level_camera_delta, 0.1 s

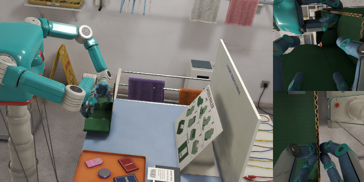R -182 1040 1543, -4 100 -1, -68 -3 73, 7, tips 0 -10 123, 10 0 123, 0 11 123, -10 0 123. L -114 984 1635, 1 15 -99, -67 73 11, 77, tips 0 45 123, 46 0 123, 0 -46 124, -45 0 123. Base. Camera 1087, 4 49 87, 100 -9 0

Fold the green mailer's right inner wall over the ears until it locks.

R501501500500500500523t500483499i516500500m500516499r483500500 L498512503500500502509t500509499i500500500m500500500r486500498 B500500500
